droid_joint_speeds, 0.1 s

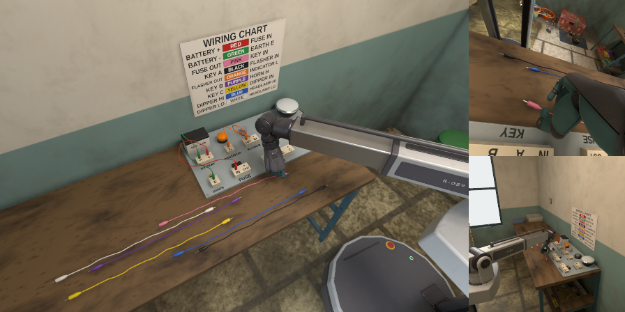R joints -38 85 271 12 -107 -121, 564 423 48, 19 -28 -94, -94 24 -25, 4, tips 18 31 104, 18 65 105, 6 36 87, -8 31 78, -18 32 70. Torso joints 634. Base. Camera 80 807 841, 61 -23 -76, -39 -92 -3

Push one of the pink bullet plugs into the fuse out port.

[-0.07, -0.11, 0.063, -0.16, -0.11, -0.01, 0.95, 0.000, 0.000, 0.000, 0.000, 0.000, 0.000, 0.000, 0.000, 0.000, 0.000, 0.000, 0.000, 0.000, 0.000, 0.000, 0.001, 0.000, 0.000, 0.00]
